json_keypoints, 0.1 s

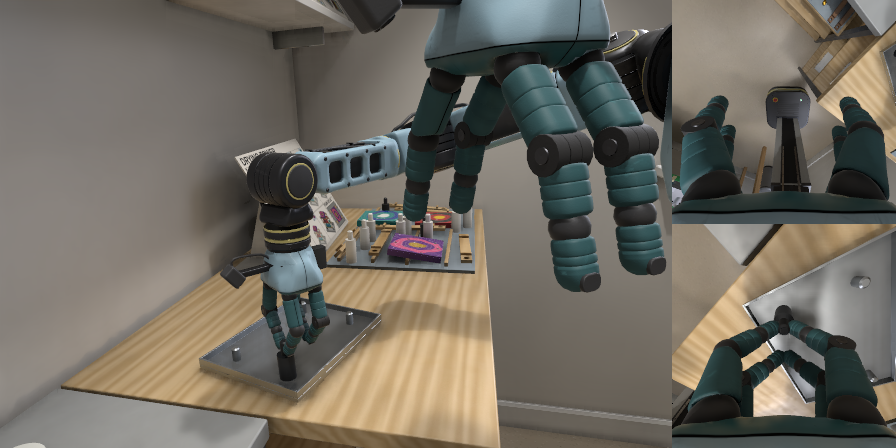R 538 -316 59, 0 0 -100, 23 -97 0, 6, tips 19 -11 130, 19 11 131, -19 6 128, -19 -5 129. L 497 41 303, 0 0 -100, 0 -100 0, 112, tips 19 66 131, 19 -66 131, -19 -66 131, -19 66 131. Base. Camera 667 241 372, -32 -91 -26, -94 35 -6
{"right": {"points": [537.9, -316.3, 179.5, 535.1, -303.5, 59.5, 541.2, -328.6, 59.4], "thumb": [18.5, -10.9, 130.3], "index": [18.6, 11.1, 130.7], "middle": [-18.6, 5.6, 128.4], "ring": [-18.6, -5.5, 128.5]}, "left": {"points": [497.7, 40.3, 422.6, 497.4, -25.3, 302.5, 497.4, 106.4, 302.8], "thumb": [18.6, 66.1, 131.0], "index": [18.6, -66.1, 131.0], "middle": [-18.6, -66.1, 131.0], "ring": [-18.6, 66.2, 131.0]}, "base": [0.0, 0.0, 0.000]}

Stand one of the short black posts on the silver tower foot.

{"right": {"points": [538.3, -316.2, 178.4, 535.8, -306.2, 58.4, 540.5, -325.6, 58.4], "thumb": [18.5, -4.4, 128.4], "index": [18.6, -0.9, 125.2], "middle": [-18.6, -1.9, 124.9], "ring": [-18.6, 2.0, 125.0]}, "left": {"points": [497.7, 40.2, 422.6, 497.6, -25.6, 302.5, 497.6, 106.1, 302.6]}, "base": [0.1, 0.1, 0.000]}
